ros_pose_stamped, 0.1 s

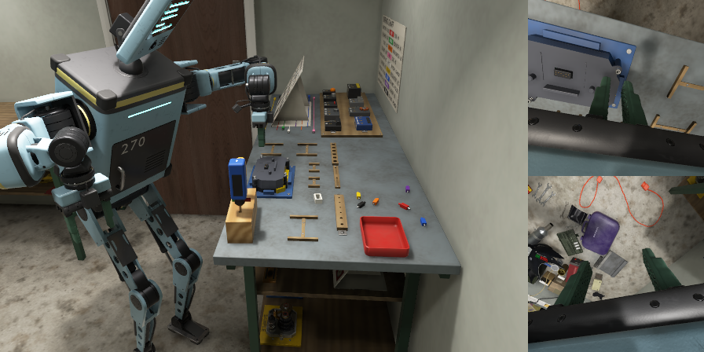R 352 -376 144, 1 0 -100, 17 99 0, 70. L 350 319 118, 0 -1 -100, -46 89 -1, 17. Base. Camera 1135 -778 650, -52 73 -44, 83 56 -4
right_pose: {position: {x: 0.3521, y: -0.3759, z: 0.1442}, orientation: {x: 0.085, y: 0.996, z: 0.002, w: 0.003}}
right_gripper: {position: 0.0700}
left_pose: {position: {x: 0.3497, y: 0.3194, z: 0.1177}, orientation: {x: -0.239, y: 0.971, z: -0.007, w: 0.000}}
left_gripper: {position: 0.0168}
base: {forward: 0.0000, left: 0.0000, turn_left: 0.000}

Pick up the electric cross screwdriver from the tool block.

right_pose: {position: {x: 0.3520, y: -0.3757, z: 0.1443}, orientation: {x: 0.085, y: 0.996, z: 0.002, w: 0.003}}
left_pose: {position: {x: 0.3524, y: 0.3128, z: 0.1697}, orientation: {x: -0.244, y: 0.970, z: -0.003, w: -0.001}}
left_gripper: {position: 0.0568}
base: {forward: 0.0001, left: 0.0003, turn_left: 0.000}
